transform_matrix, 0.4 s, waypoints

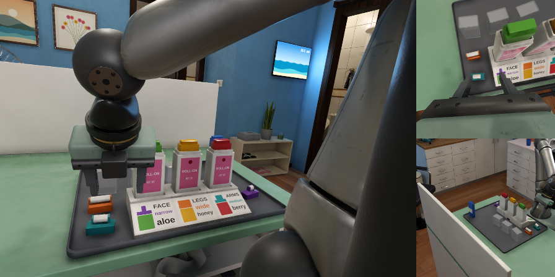R 320 107 96, 45 -16 -88, -33 -94 1, 62. Base. Camera -59 220 277, 76 -61 -22, -61 -79 9
matrix: 0.829 -0.331 0.451 0.320 -0.288 -0.944 -0.164 0.107 0.480 0.006 -0.877 0.096; gripper: 0.062
base: 0.000 0.000 0.000

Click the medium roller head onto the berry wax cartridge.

matrix: 0.829 -0.344 0.440 0.337 -0.305 -0.939 -0.159 0.133 0.468 -0.003 -0.884 0.065
